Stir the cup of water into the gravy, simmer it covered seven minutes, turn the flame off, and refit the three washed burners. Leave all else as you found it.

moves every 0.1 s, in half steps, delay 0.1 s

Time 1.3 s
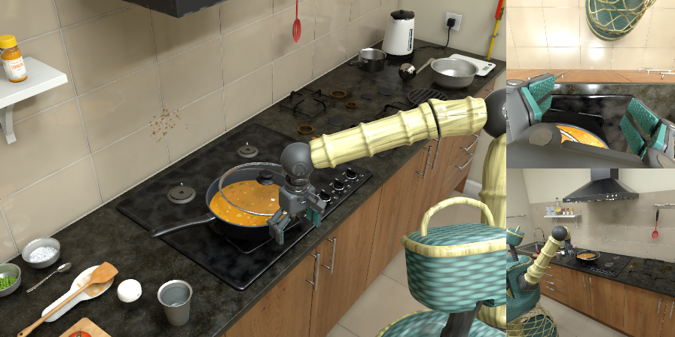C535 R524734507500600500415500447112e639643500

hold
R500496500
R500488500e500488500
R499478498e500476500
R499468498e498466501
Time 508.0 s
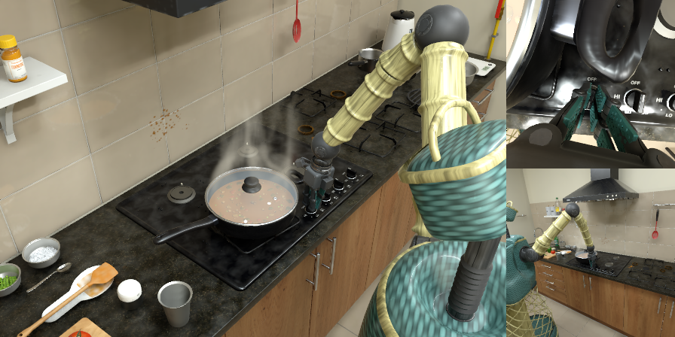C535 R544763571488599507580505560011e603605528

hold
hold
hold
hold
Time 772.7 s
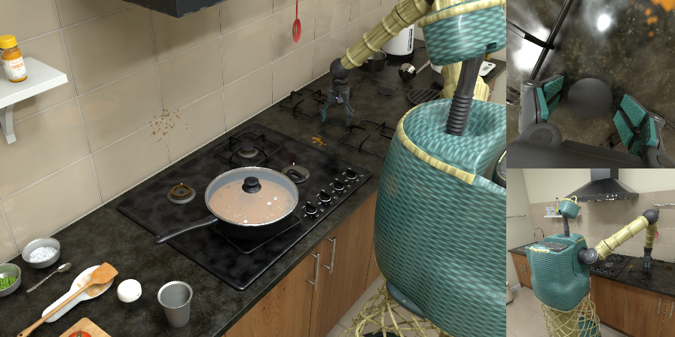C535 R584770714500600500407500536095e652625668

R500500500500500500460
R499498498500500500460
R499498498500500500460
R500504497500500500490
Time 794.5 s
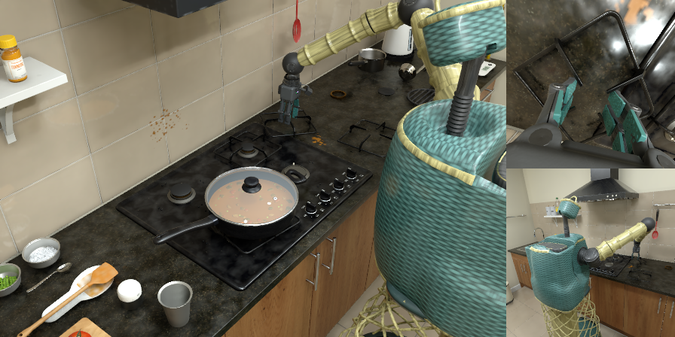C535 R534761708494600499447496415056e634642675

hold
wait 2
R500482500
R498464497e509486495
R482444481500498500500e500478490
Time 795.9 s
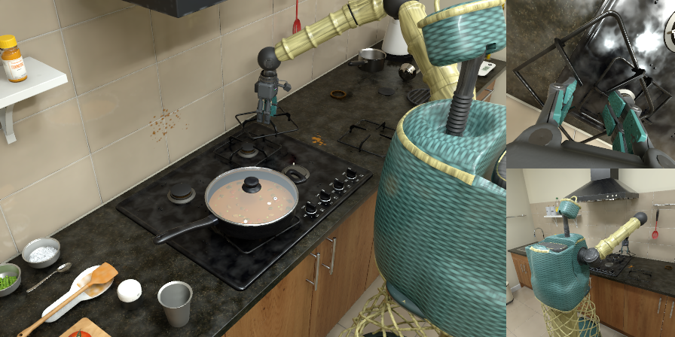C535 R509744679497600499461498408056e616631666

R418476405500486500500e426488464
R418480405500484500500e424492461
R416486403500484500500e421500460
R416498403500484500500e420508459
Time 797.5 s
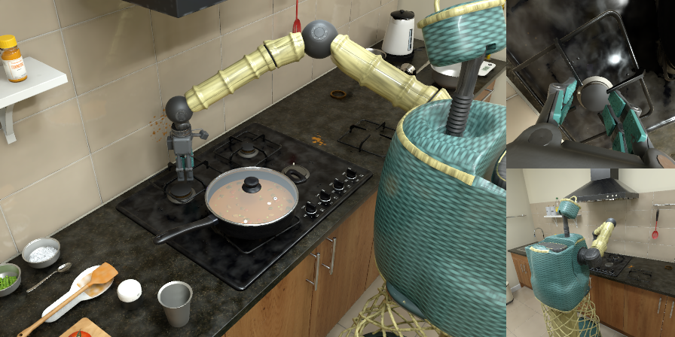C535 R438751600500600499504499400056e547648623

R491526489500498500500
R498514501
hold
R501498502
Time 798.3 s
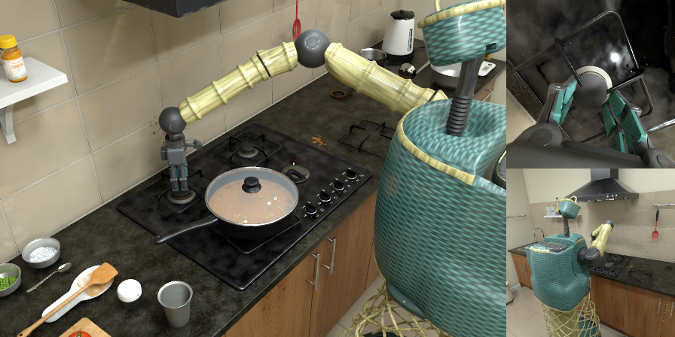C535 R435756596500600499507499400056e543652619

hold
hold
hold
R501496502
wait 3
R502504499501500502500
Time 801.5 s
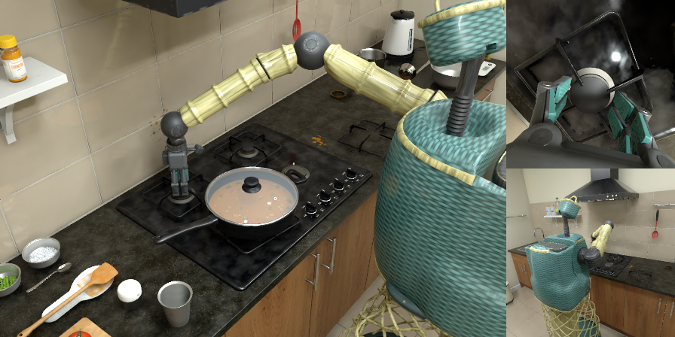C535 R435761596499600500507500400074e542654619

R530464532500506500500e530472532
R555478561500508500500e551464552
R574488584500510500500e565462566
R585494596499512498500
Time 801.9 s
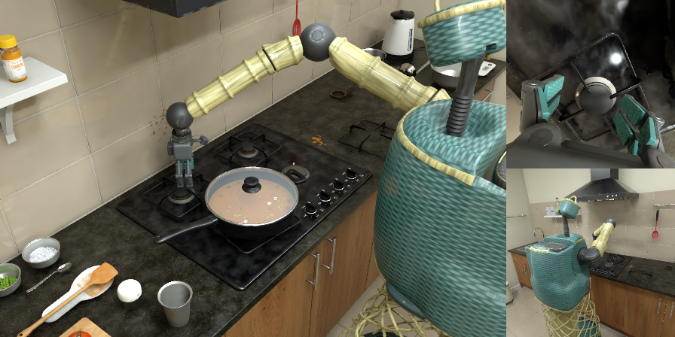C535 R441755603499600500504500400096e549648625

R589496598499512498500
R591498599500512500500e579466565
R589496598500512500500e582474565
R588498599499512498500e581480561
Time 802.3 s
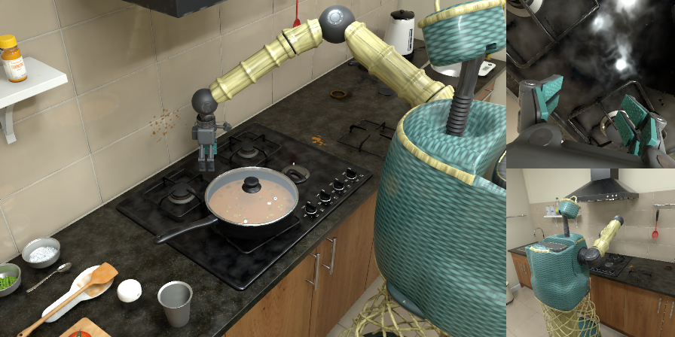C535 R460754623499600500495500400096e565640640

R588496599500512497500e582482555
R588496599500512497500e582484553
R588496599502512499500e584486549
R588496599500514500500e584490546
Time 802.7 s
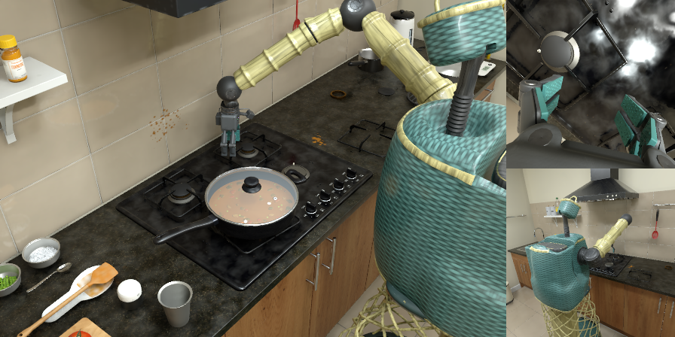C535 R479753645499600500486499401096e583636653

R589498598499514498500e585494543
R588496599500512497500e584496539
R589498598502512499500e582500537
R588498599502512499500e584500533
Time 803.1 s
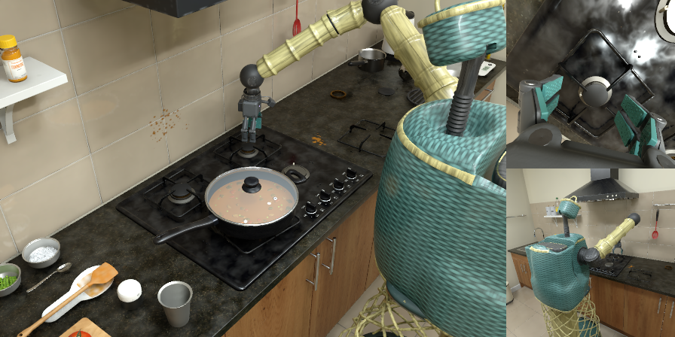C535 R498753666499600499476499403096e602634663

R588500599502512499500e580504531
R588504596500512497500e578510528
R586506597500512500500e577512526
R586510597500512500500e574516523
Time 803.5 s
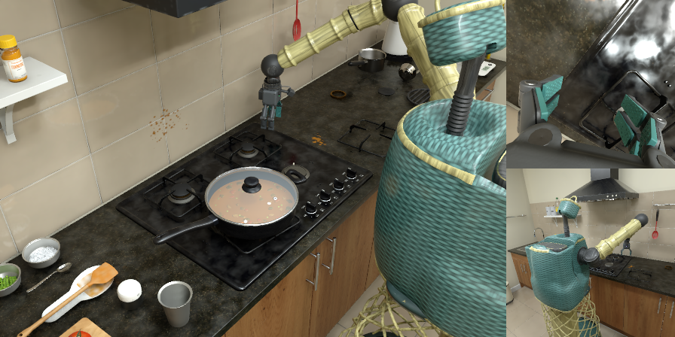C535 R518753688499600500467499405096e620635670

R589512598502514499500e570518521
R589512598502514499500e566522519
R586512597502512499500e565522518
R586512597502512499500e559526517
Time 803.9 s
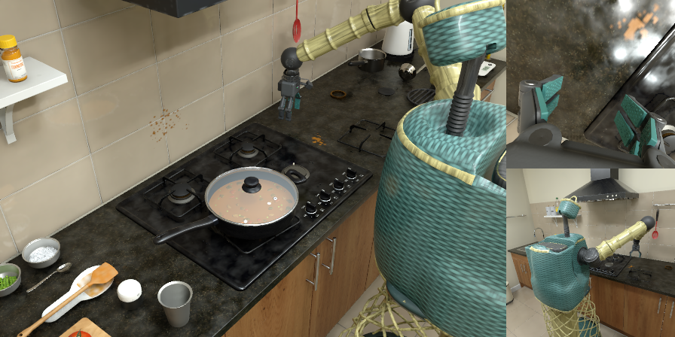C535 R537756709499600500458499409096e637640675

R585512596502512499500e555526515
R588514596502512499500e553528512
R588512596502512499500e547530511
R586512597502512499500e544532511
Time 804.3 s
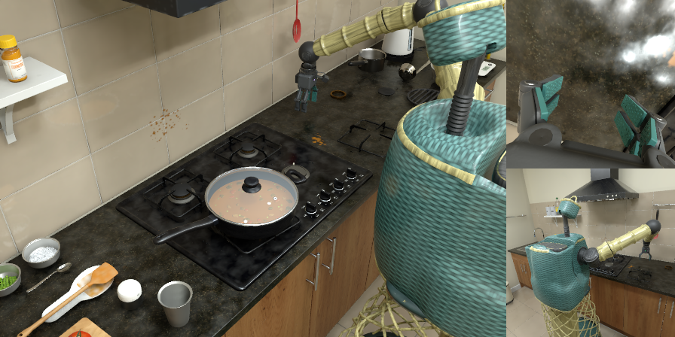C535 R556759730499600500450499413096e649646678

R586512597502514499500e537532512
R586514597502514499500e531534511
R586514597502512499500e525534509
R585512596502512499500e520538510
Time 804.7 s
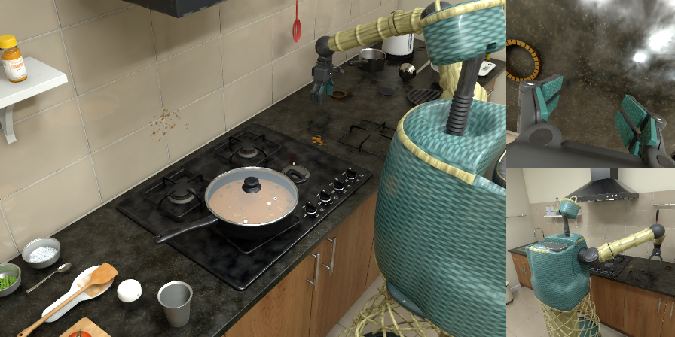C535 R575762751499600500442499418096e658653681

R577510585502510499500
R565508573503510500500
R548506554502508499500
R529502533
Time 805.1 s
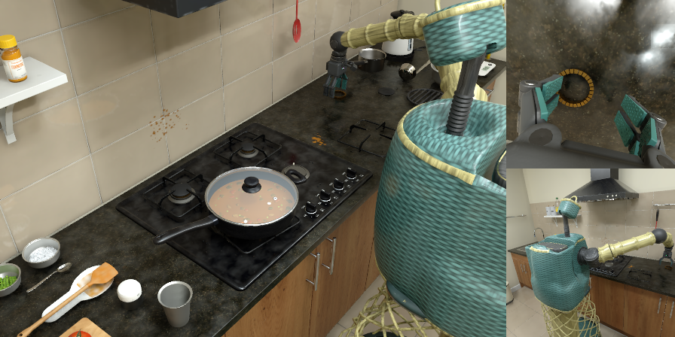C535 R592765770499600500436499423096e661661683

R511500514
hold
hold
hold
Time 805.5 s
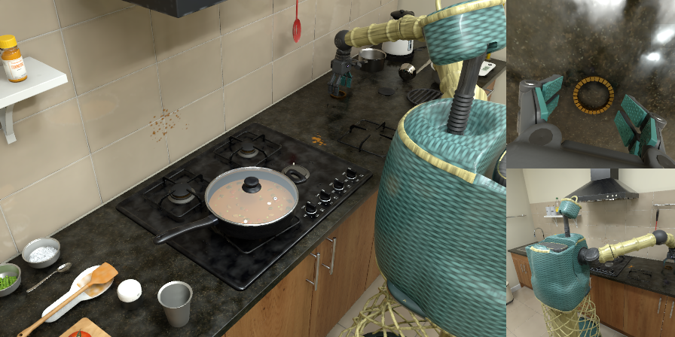C535 R597766775500600499434499424096e660663683

hold
hold
hold
hold
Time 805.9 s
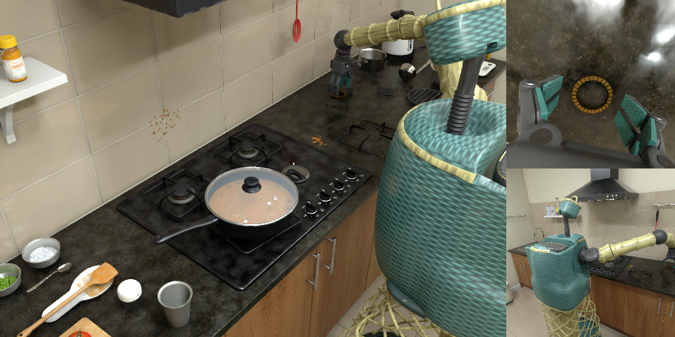C535 R596765775500600500435500424096e660662683

hold
hold
hold
hold
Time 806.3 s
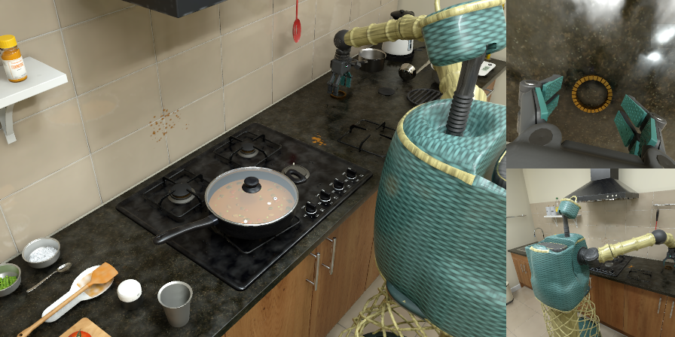C535 R596765775500600500435500424096e660663683

hold
R498496494
hold
hold
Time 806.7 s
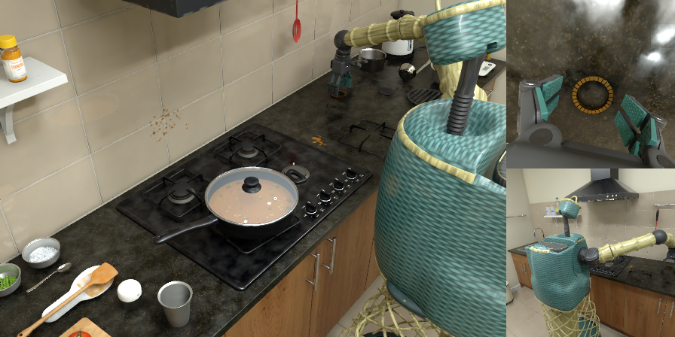C535 R596765775500600500435500424096e660663683

hold
hold
R499506498
R495514497
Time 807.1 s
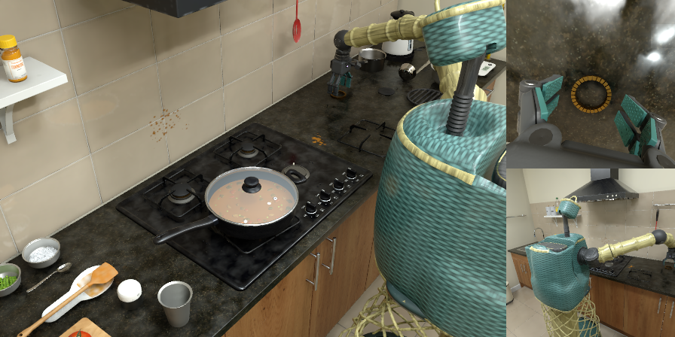C535 R596765774500600500435500424096e660663683

R495518497
R498516497
R499508496
hold
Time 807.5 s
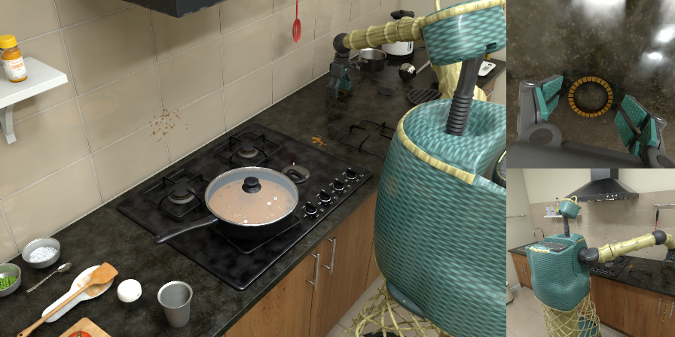C535 R595768774500600500435500424096e659664684

hold
R500498500501502502460
R500498500501502502460
R500498497500500500460
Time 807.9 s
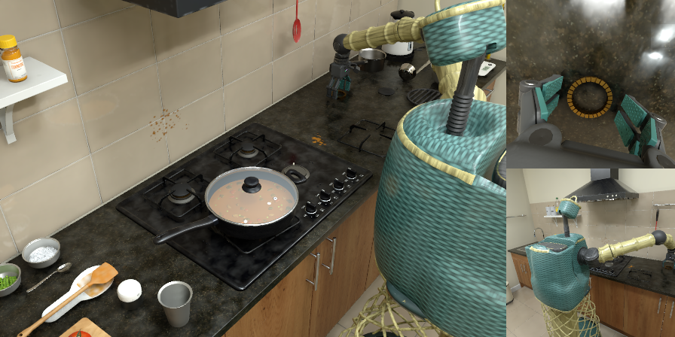C535 R595769774499600500434500425096e660664684

R499498498500500500460
R499498498500500500490
R499498498500500500490
R499498498500500500490
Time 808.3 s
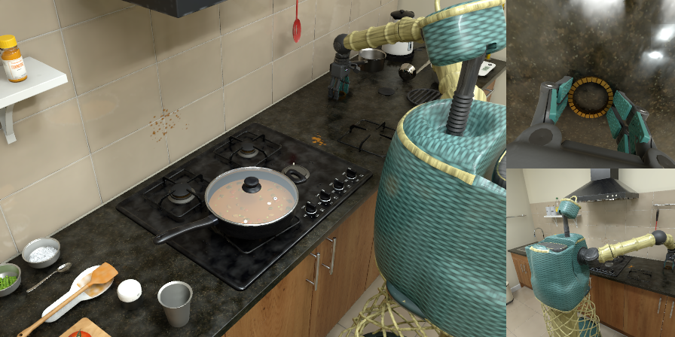C535 R595769774499600500434500425070e660664684

hold
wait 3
R498480494
R493466485e516484495
R480466452e525472490
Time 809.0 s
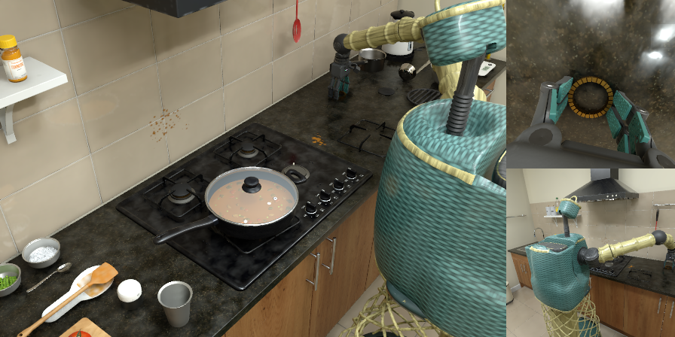C535 R595768774499600500434500425070e660663683

R467478416e530458484
R456484389e529454482
R451486376e525456483
R449486370e518458484
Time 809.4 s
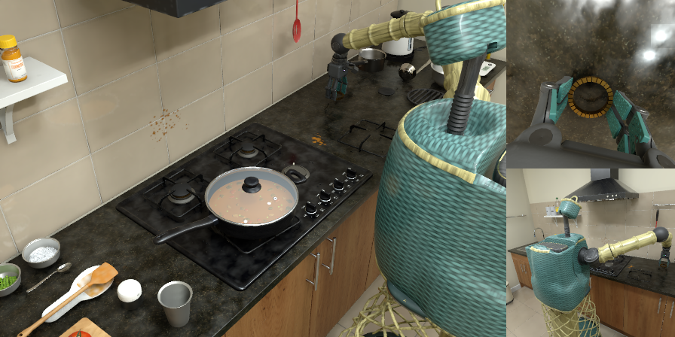C535 R590764762499600501434500425070e666655680

R447486371e508460484
R447490371e499464486
R449492373e492464486
R451492376e485464487
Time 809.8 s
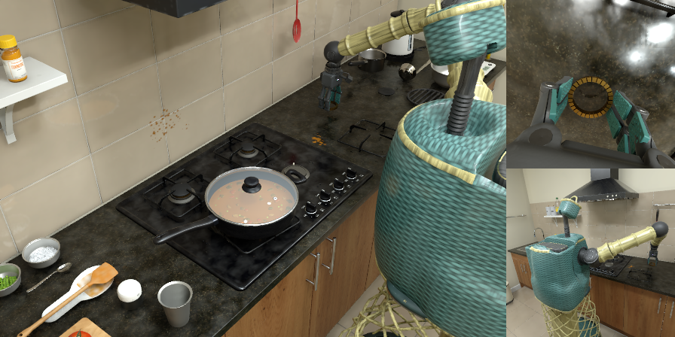C535 R578761732499600501434501425070e668645676

R454494376e476464486
R450492374e468462485
R447490371e460460485
R446488372e452460484
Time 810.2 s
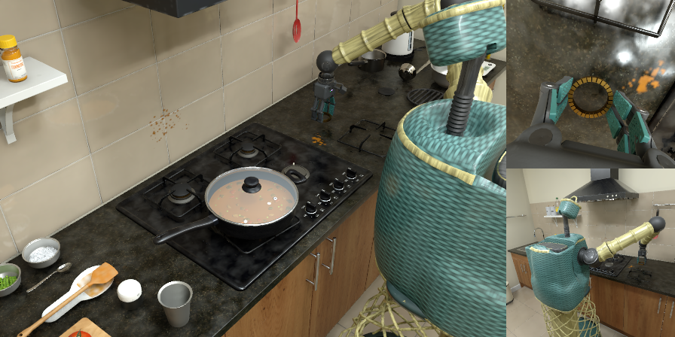C535 R568760705499600501434500425070e663636673

R449490373497500500500e445460482
R450492374e440462478
R450492374e434462478
R449492373e427464476
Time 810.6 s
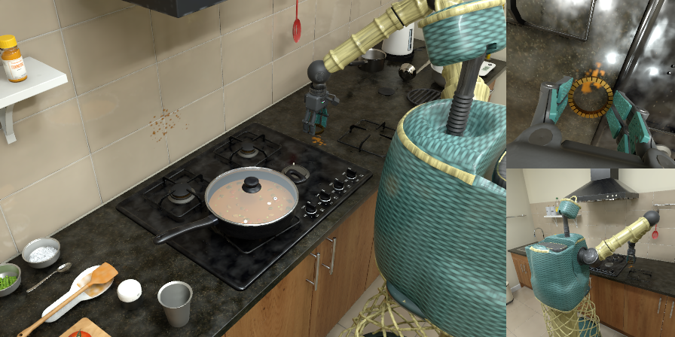C535 R556758678500600501434500425070e651627669

R447490371e422464472
R449492373e418466467
R450492374e416468464
R451492379e416472461
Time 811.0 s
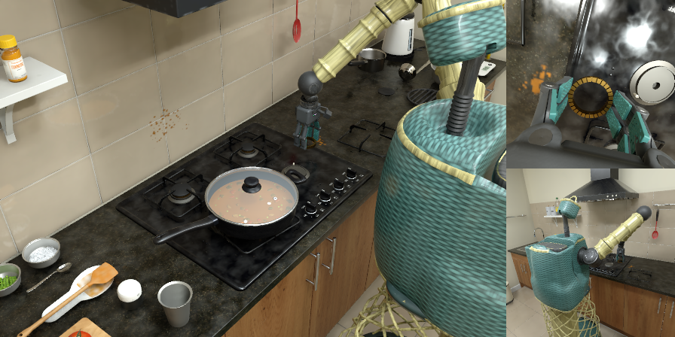C535 R547756655500600501434500425070e634618662

R453494385e420476459
R463504407
R472516435
R486528465
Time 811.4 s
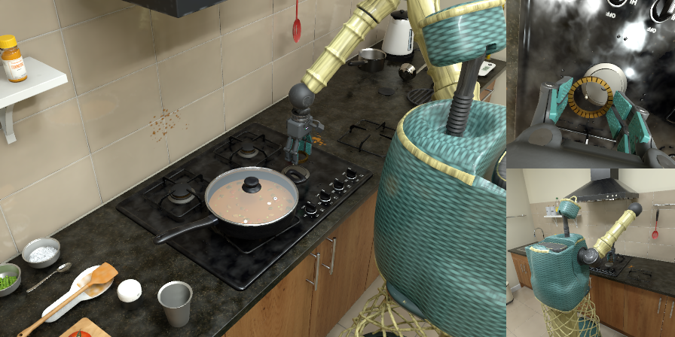C535 R536755628500600501434501425070e617612653

R495532487
R498520497
R499506498
hold
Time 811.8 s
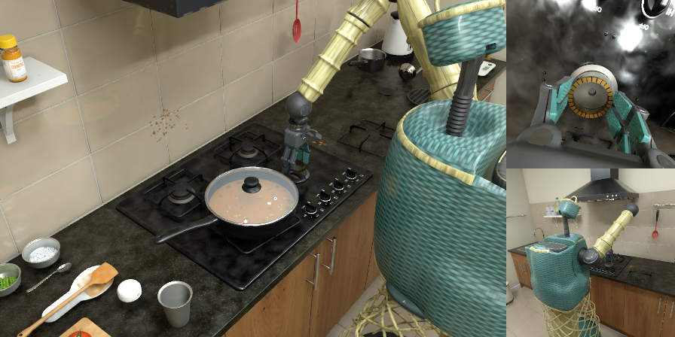C535 R534761624500600500434500425070e609613651

hold
hold
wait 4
R498500501
hold
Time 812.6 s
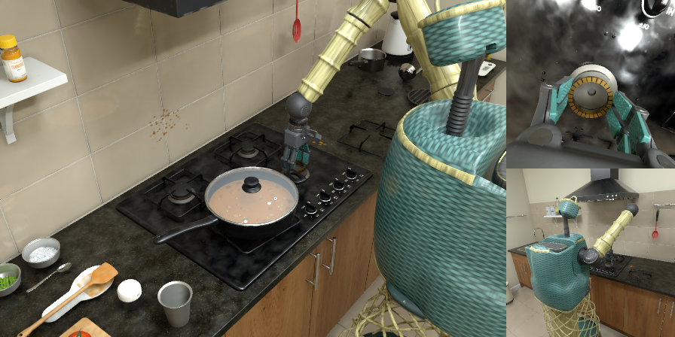C535 R534761623499600500434500425070e609613651

hold
hold
R500510497e495508507
R502520496
R502522496
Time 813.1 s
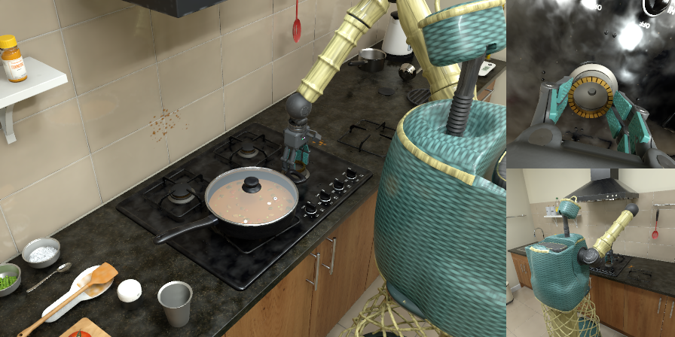C535 R534762623499600500434500425070e609614651

R500516497
hold
hold
R500504500
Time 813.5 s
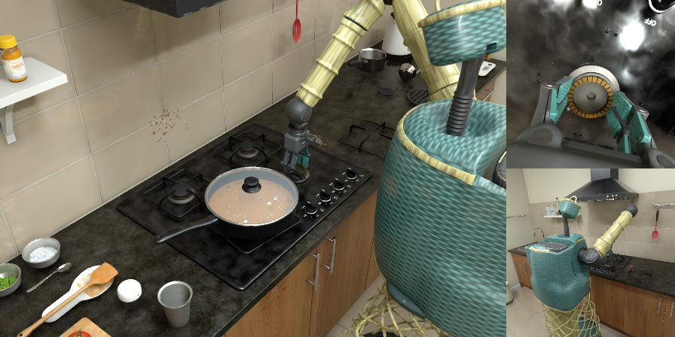C535 R534765623500600501434500425070e606615651

hold
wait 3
R500504497
R502506496
R503506498
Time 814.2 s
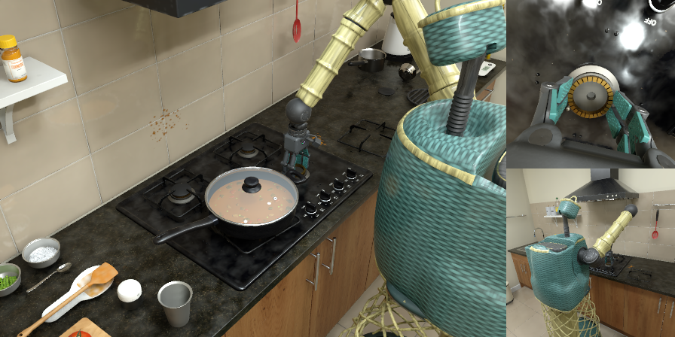C535 R534765623500600501434501425070e605615651

hold
R502504503
R500504503
R498504501
R497504500
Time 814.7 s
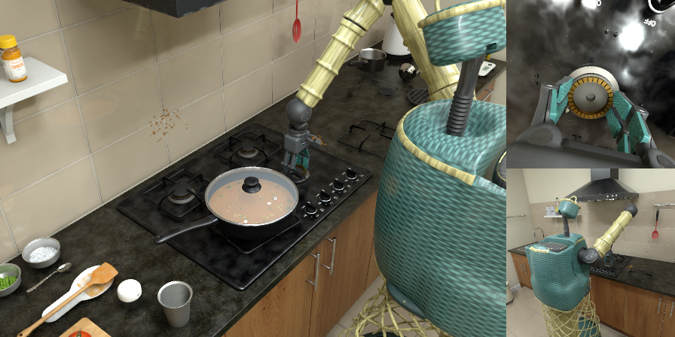C535 R534765623500600500434500425069e606616651

hold
R500502500
hold
hold
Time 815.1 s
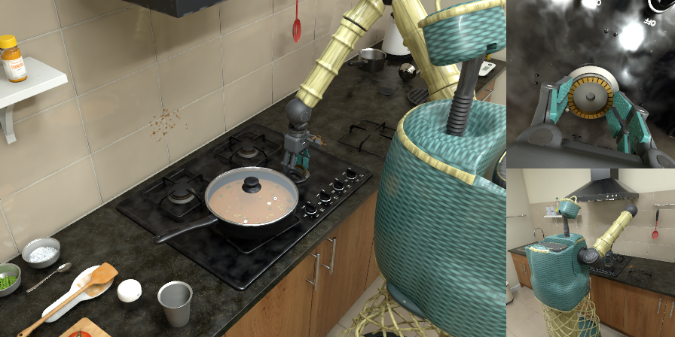C535 R534765623500600500434500425069e605616651

hold
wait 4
R500502500498500501514
hold
hold
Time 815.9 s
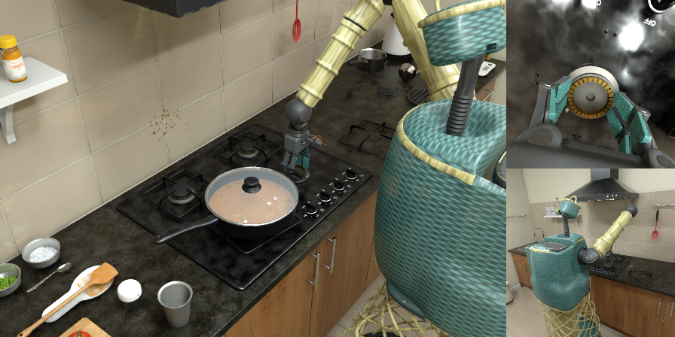C535 R534766623499600500434500425080e606616651

hold
hold
hold
R501482502
R506466508500500500517
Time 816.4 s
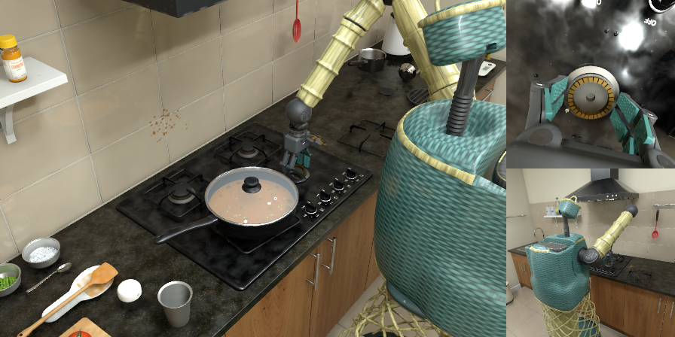C535 R534765623499600500434499425083e606616652

R526464533e561492516
R547474563e586502532
R565486589e605510540
R573492603e612516539
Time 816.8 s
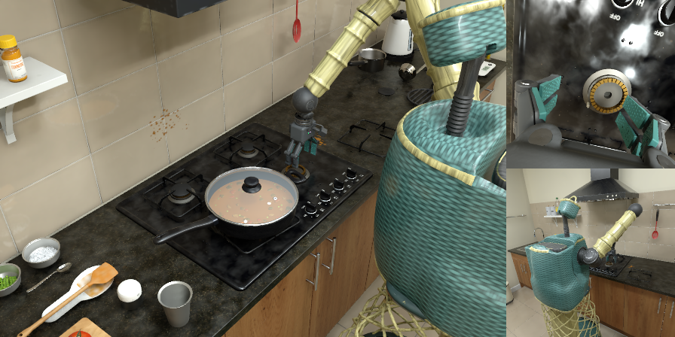C535 R541759632499600500434499425100e618614655

R577494605e617520536
R577492605e615522530
R578492606e614524522
R578492606e609526516
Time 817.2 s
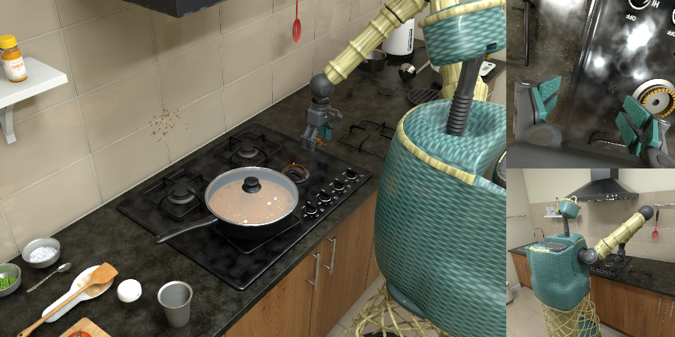C535 R556758652499600499434498425100e644618663

R577492605e604530513
R575492606503500498500e600530508
R577494608e592532504
R578494606e587534501
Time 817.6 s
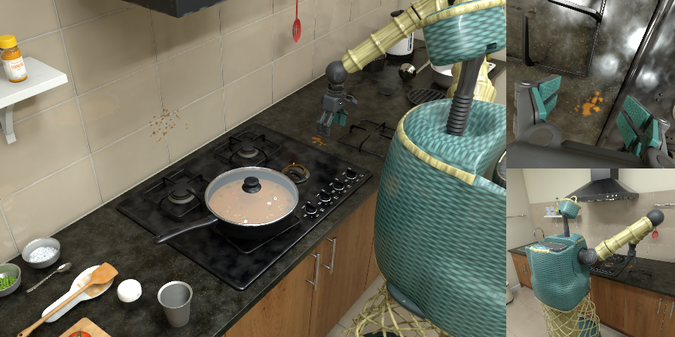C535 R575756678499600499434498425100e668626666

R578494606e580534498
R578496606e572536497
R577500608e563536499
R577502608e554538501
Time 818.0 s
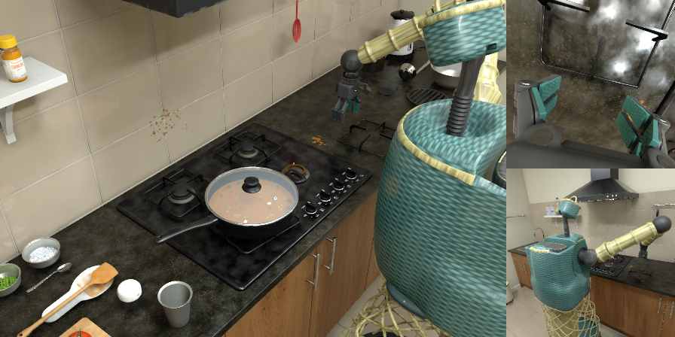C535 R592756700499600499434498425100e687634666

R577506608e547538501
R578510606e537538502
R578512606e531538504
R578510606e525538506
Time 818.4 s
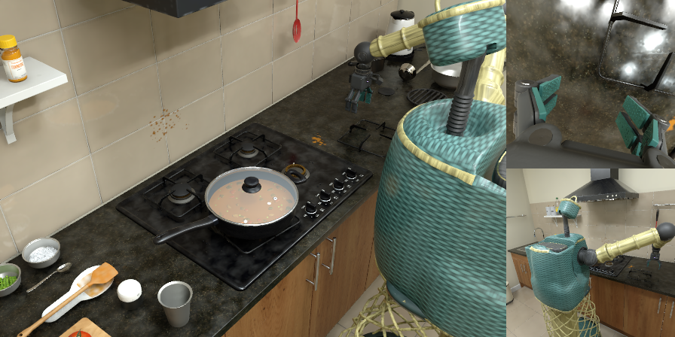C535 R609758723499600498434498425100e699644667

R577510608e516536508
R577512608e510538510
R577512608e503538513
R577510608e492534516
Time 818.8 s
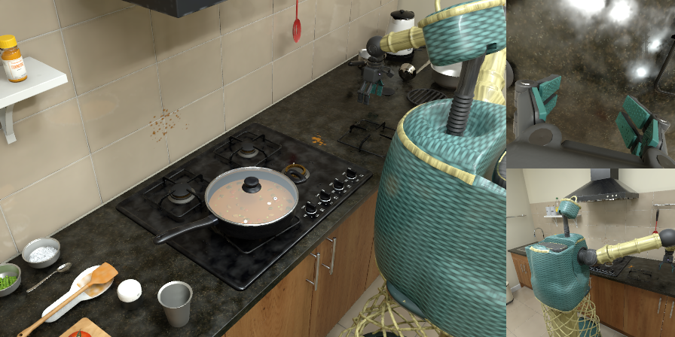C535 R624761743499600498434498425100e703653668

R577510605e484530518
R573508603e476532521
R566506593e469528522
R554504579e463526524
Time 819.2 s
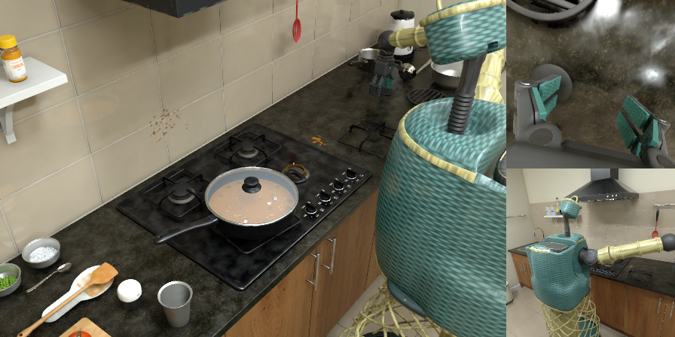C535 R643764769499600498434497425100e701660672

R536498556e468522520
R520492532e480522513
R505488509
hold
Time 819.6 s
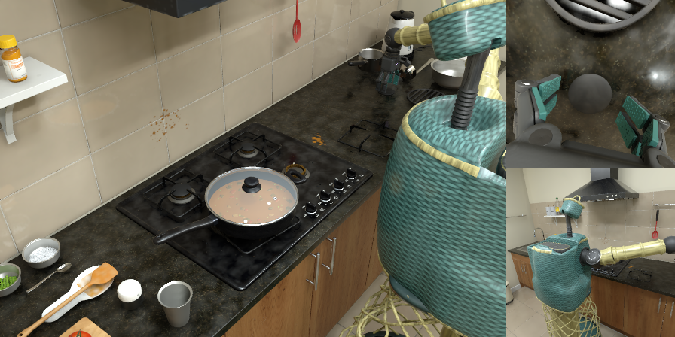C535 R652767781499600498434498425100e696663675

hold
hold
hold
hold
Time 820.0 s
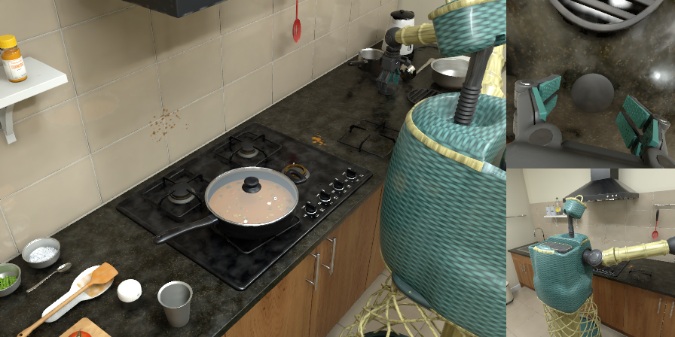C535 R652766781499600499434499425100e698661674

hold
hold
hold
hold
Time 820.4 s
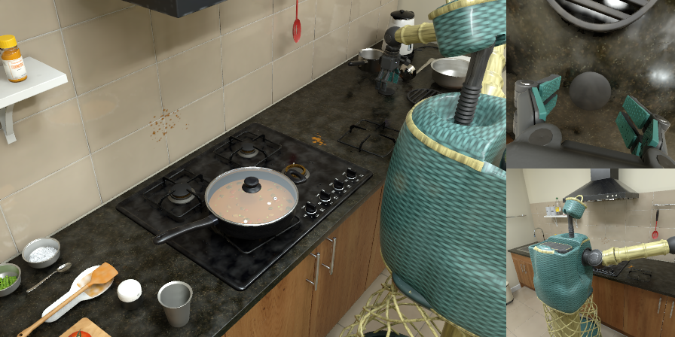C535 R651765781499600500434499425100e698660673

hold
hold
R499502493
R499502488
